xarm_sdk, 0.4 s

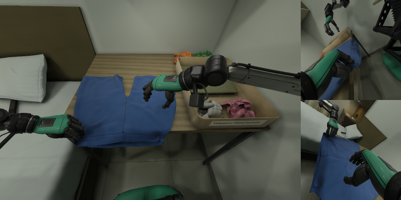R 425 -82 934, 9 17 -98, 52 84 19, 54, tips 15 12 124, 21 82 125, 4 82 125, -12 82 122, -27 84 109. L 386 238 809, 0 -34 -94, -3 94 -34, 0, tips 14 -52 119, 27 -55 125, 4 -59 126, -13 -51 122, -27 -53 110. Base. Head -9 40. Camera 148 -13 1269, 65 -11 -75, -15 -99 2
right.set_servo_cartesian([425.2, -82.4, 933.7, 168.9, -0.5, 148.4])
right.set_gripper_position(482)
right.move_thumb(14.6, 12.1, 124.1)
right.move_index(20.8, 81.5, 125.3)
right.move_middle(3.6, 81.7, 125.1)
right.move_ring(-12.5, 82.3, 121.9)
right.move_little(-27.4, 84.1, 109.2)
left.set_servo_cartesian([385.8, 238.1, 808.8, -160.1, -0.5, -178.6])
left.set_gripper_position(0)
left.move_thumb(13.7, -52.0, 119.4)
left.move_index(26.6, -55.3, 125.5)
left.move_middle(4.0, -58.6, 126.2)
left.move_ring(-13.0, -51.0, 121.9)
left.move_little(-27.3, -53.1, 109.5)
base.move(0.0, 0.0, 0.0)
head.move(-8.6, 40.2)

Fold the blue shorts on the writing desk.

right.set_servo_cartesian([477.7, -41.4, 954.9, 157.5, -0.3, 158.5])
right.set_gripper_position(543)
right.move_thumb(14.6, 8.3, 124.1)
right.move_index(20.8, 84.5, 125.3)
right.move_middle(3.6, 84.7, 125.1)
right.move_ring(-12.5, 85.3, 121.9)
right.move_little(-27.4, 87.1, 109.2)
left.set_servo_cartesian([386.1, 238.2, 808.6, -160.1, -0.5, -178.6])
left.move_thumb(19.7, -73.9, 105.6)
left.move_index(19.4, -37.0, 116.0)
left.move_middle(4.2, -46.4, 120.7)
left.move_ring(-12.9, -50.9, 121.9)
left.move_little(-27.3, -53.0, 109.5)
base.move(-0.3, 0.0, 0.0)
